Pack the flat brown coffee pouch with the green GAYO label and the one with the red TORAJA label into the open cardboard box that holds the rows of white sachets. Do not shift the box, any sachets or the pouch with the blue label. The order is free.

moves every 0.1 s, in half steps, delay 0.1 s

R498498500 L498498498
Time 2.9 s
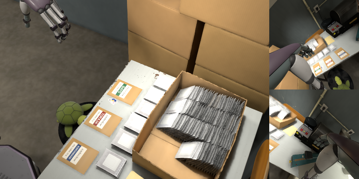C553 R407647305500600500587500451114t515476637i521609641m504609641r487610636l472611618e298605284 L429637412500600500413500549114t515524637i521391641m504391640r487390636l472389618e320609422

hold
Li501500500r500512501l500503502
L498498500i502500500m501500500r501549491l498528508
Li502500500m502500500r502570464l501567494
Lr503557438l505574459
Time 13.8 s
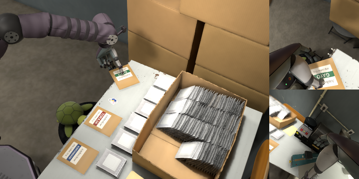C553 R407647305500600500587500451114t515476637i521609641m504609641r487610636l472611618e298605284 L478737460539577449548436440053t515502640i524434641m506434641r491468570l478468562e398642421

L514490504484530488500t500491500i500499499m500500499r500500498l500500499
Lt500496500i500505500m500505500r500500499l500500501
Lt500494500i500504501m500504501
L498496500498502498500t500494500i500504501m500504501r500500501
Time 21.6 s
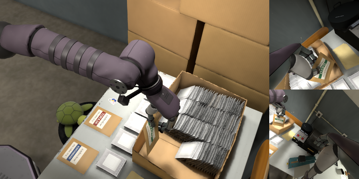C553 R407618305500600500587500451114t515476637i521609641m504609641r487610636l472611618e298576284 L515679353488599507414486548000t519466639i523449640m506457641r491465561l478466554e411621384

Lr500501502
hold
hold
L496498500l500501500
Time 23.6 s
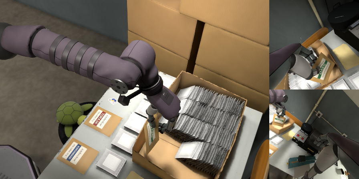C553 R407618305500600500587500451114t515476637i521609641m504609641r487610636l472611618e298576284 L516679353488599507414486549000t519466639i523449640m507456642r491466563l478467556e411622384

L502500500498484502500
L506502500496470504500
L510504502496460504500
L512506502494454506500
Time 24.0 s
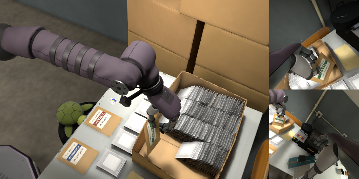C553 R407618305500600500587500451114t515476637i521609641m504609641r487610636l472611618e298576284 L516680353486599505411485543000t519466639i523449640m507456642r491466563l478467556e411622383

L512506504494450504500
L514504504494448504500
L512504506494448504500
L512504504492448504500
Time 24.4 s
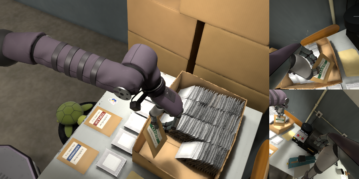C553 R407618305500600500587500451114t515476637i521609641m504609641r487610636l472611618e298576284 L518681353483599498403484520000t519466639i523449640m507457642r491466563l478467556e412624380

L512510504492446504500
L508526504492446502500e504512490
L504550504492448502500
L498578504492448500500
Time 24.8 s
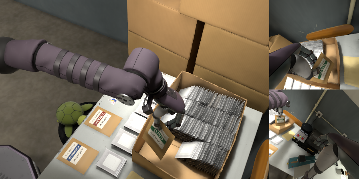C553 R407618305500600500587500451114t515476637i521609641m504609641r487610636l472611618e298576284 L521683353482598489402481493000t519467640i523449640m507457641r491466563l478467556e413628376

L494602504492450500500
L492612500494458500500
L492608502496468500500t497495499
L496594504500480498500
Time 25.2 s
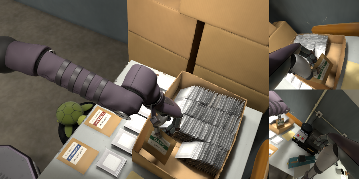C553 R407618305500600500587500451114t515476637i521609641m504609641r487610636l472611618e298576284 L521694353485597481406480471000t519467640i523449640m507457641r491466563l478467556e412627376

L500574510504490496500
L508554522510496494500
L514538532514500490500
L520528542518500490500
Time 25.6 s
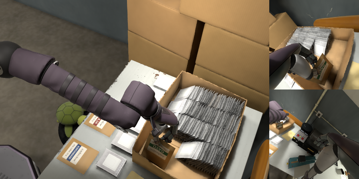C553 R407618305500600500587500451114t515476637i521609641m504609641r487610636l472611618e298576284 L521710355489597480410481460000t518468640i523449640m507458641r491466563l478467556e413630374

L520526544520500488500
L520526544518500490500
L518528538516500492500
L510540522508500496500
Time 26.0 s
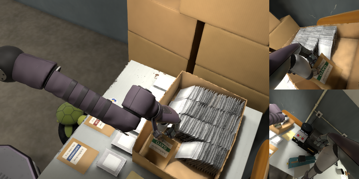C553 R407618305500600500587500451114t515476637i521609641m504609641r487610636l472611618e298576284 L525714361494599490409490459000t519467640i523449640m507457642r491466563l478467556e414633373

L500550506500498500500
L492548490494500502500
L488542484
L490526484504500496500t497499499i500497500m500498498r500500502l500500502
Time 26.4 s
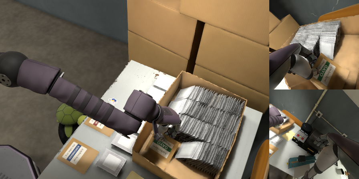C553 R407618305500600500587500451114t515476637i521609641m504609641r487610636l472611618e298576284 L526721364495600492409492459000t519467640i523449640m507457642r491466563l478467556e415637373

L492516488516500492500t497501499m500494498r500501505l500501504
L494508490524500486500t497515500i500486500m499483499r500501506l500501506
L494502496528500484500t498506500i500497500m500489500r500501505
L494502496530500482500t499515500i500489500m500482500
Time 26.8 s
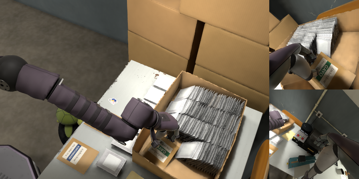C553 R407618305500600500587500451114t515476637i521609641m504609641r487610636l472611618e298576284 L525725362496600495409495459004t517468639i523446640m507452640r491467567l478468559e415638369

L496500498530500484500t499520500i500481500m500479500
L498498498522500488500t500522500i500478500m500478500
L498498500514500492500t500515500i500484500m500485500
L498496500
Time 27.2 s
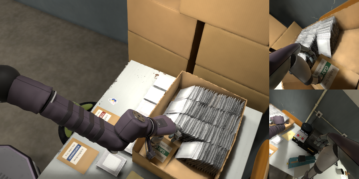C553 R407618305500600500587500451114t515476637i521609641m504609641r487610636l472611618e298576284 L525726362505599510409509459049t515490640i524426641m506426640r491468570l478468563e412637359

Li500498500m500496500
hold
hold
hold
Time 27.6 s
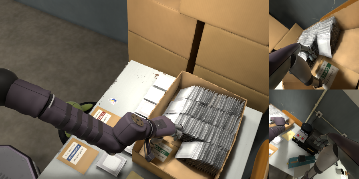C553 R407618305500600500587500451114t515476637i521609641m504609641r487610636l472611618e298576284 L525726363507599514410512459069t515500640i524416640m507416640r491468570l478468563e411637357

hold
Lm499499501
hold
hold
hold
hold
Lm500500499
hold
hold
Lm501500500
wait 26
L498486500
L498470500498500502500t500499500e502484518
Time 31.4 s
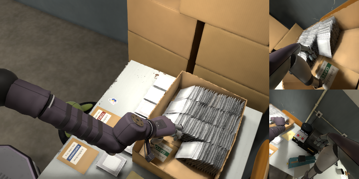C553 R407618305500600500587500451114t515476637i521609641m504609641r487610636l472611618e298576284 L525726362507599514410513459070t515501640i524416640m507415640r491468570l478468563e411637357

L496438498494500504500t500495500i500503500m499502500r500500498l500500498
L496410498492498506500t500499500i501500500m499500500r500500499l500501500
L492384500490496508500t500496500i500502500m500502500r500500499l500500499
L486372502488490510500t500501500i500501500m501500500r500500501l500500501
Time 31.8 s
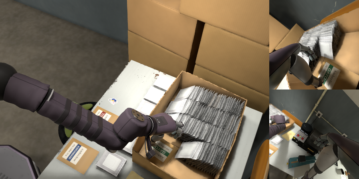C553 R407618305500600500587500451114t515476637i521609641m504609641r487610636l472611618e298575284 L525721362506599513409511459066t515498640i524417640m506416640r491468569l478468562e411633360

L470380510488476512500t500497500i499503500m500502500r500500499l500499499
L450398520486460512500t500502500i500501500m499500500r500500501l500500501
L428428532486442514500t500501500m500501500
L412450542486426514500t500501500
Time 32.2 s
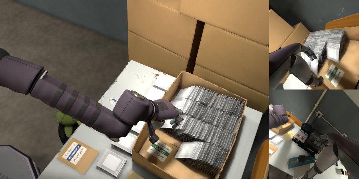C553 R407618305500600500587500451114t515476637i521609641m504609641r487610636l472611618e298575284 L522702363500600506414503450063t515497640i523419641m506417640r491468569l478468562e409624365

L400468552486416514500m500501500
L394476556484410512500t500499500
L390486558484408510500m500501500
L388498558482406508500
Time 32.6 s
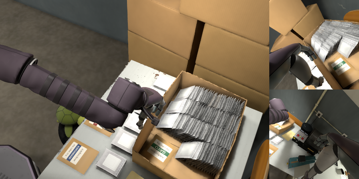C553 R407618305500600500587500451114t515476637i521609641m504609641r487610636l472611618e298575284 L510696369494600497435494424064t515498640i524419641m506418640r491468570l478468563e404616366

L388514558482406506500t500495500i500503500m500502500r500500498l500500499
L386530560482406504500t500500499i500501500m500500501r500501500l501500500e474456530
L386546558480406502500t500496500i500502500m500502500r500500499l500500499
L384556560482406500500t500502500m500501500r500500501l500500501
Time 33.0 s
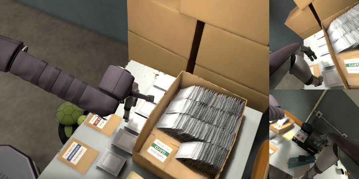C553 R407618305500600500587500451114t515476637i521609641m504609641r487610636l472611618e298575284 L494696376495599484478483404060t515495640i524420641m506419640r491468569l478468562e400608369

L384562558482406496500t500498500i500502500m500503499r500499499l500500499
L382562558482406494500t500502500i499500500m500501500r500500501l500500501
L382562556484406492500t500501500i500499500
L382562554484408490500t500501500i500499500
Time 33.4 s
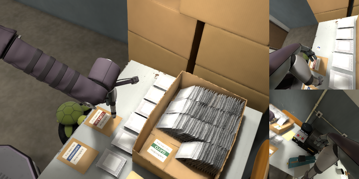C553 R407618305500600500587500451114t515476637i521609641m504609641r487610636l472611618e298575284 L476705386508596473531472409058t515494639i523422641m506422640r491468569l478468562e395601374

L386566550486410490500
L394568546488416488500
L412572536492430490500
L434578528494446492500
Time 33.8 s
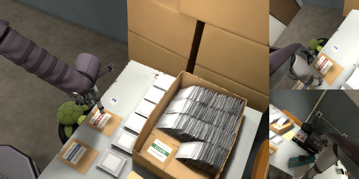C553 R407618305500600500587500451114t515476637i521609641m504609641r487610636l472611618e298575284 L460715394527593473567462436059t515495640i523421641m506421641r491468570l478468563e391596378

L460578516496466494500
L478576508
L492562502
L496544500500498500500
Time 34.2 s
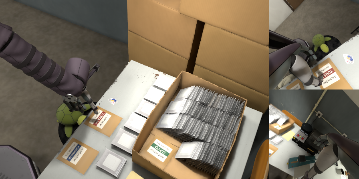C553 R407618305500600500587500451114t515476637i521609641m504609641r487610636l472611618e298576284 L453727397537591479578458454059t515495640i523421641m506421641r491468570l478468563e393598377

L498526500
hold
hold
hold
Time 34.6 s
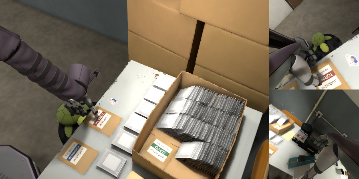C553 R407618305500600500587500451114t515476637i521609641m504609641r487610636l472611618e298575284 L453733397537591479579458455059t515495640i523421641m506421641r491468570l478468563e396601376

hold
L500502498t500501500i500499500m500499500
L502508496m500498500
L502516496500498500500i500499500
L500520498
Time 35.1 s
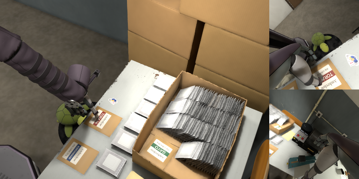C553 R407618305500600500587500451114t515476637i521609641m504609641r487610636l472611618e298575284 L453734397537591479579458455060t515496640i523421641m506421641r491468570l478468563e397602376

L492518502
L484512508t500499500m500501500e504502506
L470506514i500501500e496494510
L460502520t500499500e490488514
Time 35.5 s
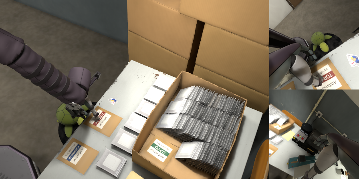C553 R407618305500600500587500451114t515476637i521609641m504609641r487610636l472611618e298575284 L452737397537591479579458456061t515496640i523420641m506420641r491468570l478468563e398604375

L454500524t500495500i500503500m500502500r500500498l500500498e488484512
L452498526t500499500i501500500m500501500r500499500l500500499e488484512
L456498524t500496500i500502500m500502500r500500499l500500499e490486510
L464498518t501500500i500501500m500501500r500500501l500500501e490488508
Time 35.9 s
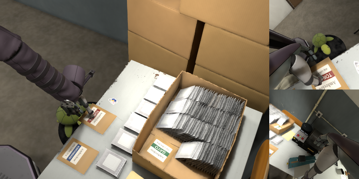C553 R407618305500600500587500451114t515476637i521609641m504609641r487610636l472611618e298576284 L446737401537591479579458456057t515494640i524422641m506421641r491468569l478468562e396602378

L476498512t501500500i499500500e494494504
Lt500501500i500499500e498498502
L494498502
hold
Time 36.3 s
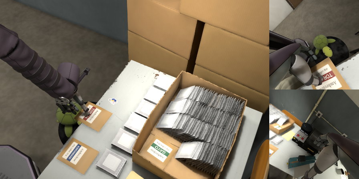C553 R407618305500600500587500451114t515476637i521609641m504609641r487610636l472611618e298576284 L442737403537591479579458456057t516494640i523422641m506422641r491468570l478468563e395600379

hold
Lt500499500
L498498500500500498500t500495500i500504500m500504500
L500496500496502490500t500496500i500502500m500502500r500500499l500500499
L504494500490502480500t500496500i500504500m500504500r500500501l500501500
L506494498484502470500t500490500i500512500m500512500r500500501l500500501
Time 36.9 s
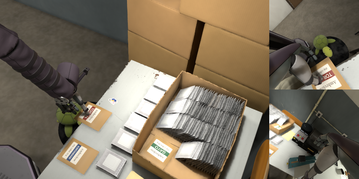C553 R407618305500600500587500451114t515476637i521609641m504609641r487610636l472611618e298575284 L442737403537590479579457456054t515493640i524424641m506424641r491468570l478468563e395600379

L510494498480504464500i500512500m500512500l500500501
L510492498478504462500t500492500i500512500m500512500
L510492498478504462500t500503500i500505500m500505500l500500499
L508492500482502468500t500499500i500505500m500505500r500500499
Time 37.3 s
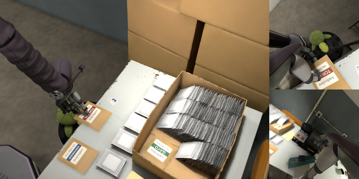C553 R407618305500600500587500451114t515476637i521609641m504609641r487610636l472611618e298575284 L444737402549582471571443459032t515483640i524436641m506436641r491468571l478469563e392596386

L508492500486502474500t500497500i500505500m500505500
L504494500490502482500t500495500i500505500m500505500
Lt500494500i500506500m500505500
Lt500494500i500505500m500505500
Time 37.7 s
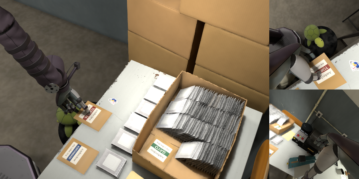C553 R407618305500600500587500451114t515476637i521609641m504609641r487610636l472611618e298575284 L447735402562569463559427464021t515480640i524444641m506444641r491468570l478469562e390595397

Lt500495500i500506500m500505500
L498496500t500495500i500506500m500506500
Lt500495500i500506500m500506500
Lt500494500i500506500m500506500
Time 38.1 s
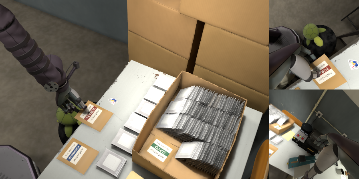C553 R407618305500600500587500451114t515476637i521609641m504609641r487610636l472611618e298575284 L447735402563567462557426465008t515474640i524451641m506451641r491468570l478469562e390595399

Lt500494500i500506500m500506500
Lt500493499m500504499
Lt500492499i499503499
Lt500493498i498503498m500504498
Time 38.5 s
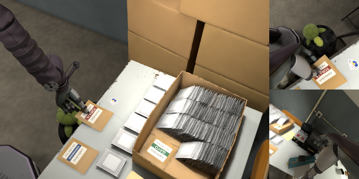C553 R407618305500600500587500451114t515476637i521609641m504609641r487610636l472611618e298575284 L447735402563567462557426465000t515471641i525457642m506456642r491468570l478469562e390595399

Lt501490497i498505497m499505497r500500497l500499498
Lr500500496l500500497
L500486498502500502500l500500497
L502470496504500506500r500499496l500499497
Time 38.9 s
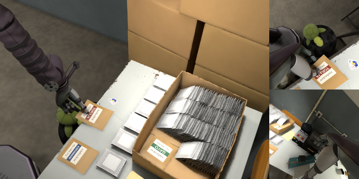C553 R407618305500600500587500451114t515476637i521609641m504609641r487610636l472611618e298575284 L447735402563567462557426465000t513469640i524458641m506457641r491468567l478468560e390595399

L508436494508500514500l500499497
L514402490512500520500r500499497l500499497e446454452
L524372484516506526500r500499497l500499497e436450458
L532356480520516530500e436454472
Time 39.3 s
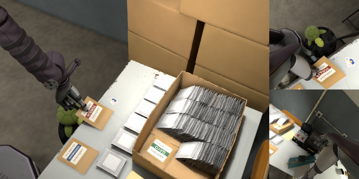C553 R407618305500600500587500451114t515476637i521609641m504609641r487610636l472611618e298575284 L448728401559572463561430463000t513469640i524458641m506457641r491467563l478467556e386591394

L542362476522532528500r500499498
L548376474520548522500
L556394470518566516500
L560410464516578512500
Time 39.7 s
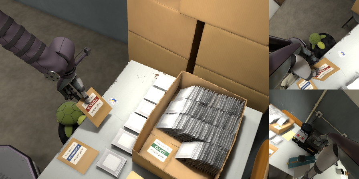C553 R407618305500600500587500451114t515476637i521609641m504609641r487610636l472611618e298576284 L452708398544583465564444448000t513469640i525458641m506457641r491465560l478466555e377585391

L562418460516586510500
L564424458514588508500
L564426458514588506500
L564428458514588504500m500504498
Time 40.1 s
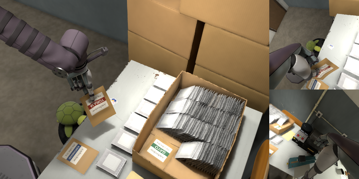C553 R407618305500600500587500451114t515476637i521609641m504609641r487610636l472611618e298576284 L461696392522588458540453421000t514469640i525458641m506457641r491465560l478466555e379586389

L562428456516588502500
L562428454516590500500
L562432452516590498500
L562440452514590496500
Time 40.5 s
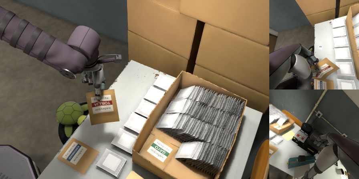C553 R407618305500600500587500451114t515476637i521609641m504609641r487610636l472611618e298576284 L470685386500592460500460408000t514469640i525458641m506457641r491465560l478466555e382588386

L560454452514588494500
L560468452512588492500
L560480450512588492500
L562488452510590490500
